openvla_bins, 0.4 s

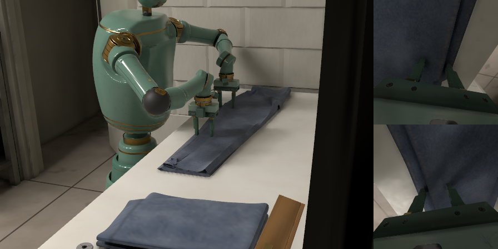R 69 33 1929, 4 94 33, 93 8 -35, 51. L 186 -90 2271, 4 94 33, -93 -8 35, 51. Base. Camera 700, -4 -94 -33

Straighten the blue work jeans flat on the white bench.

128 131 129 128 128 128 118 128 130 129 128 128 128 118 128 128 128
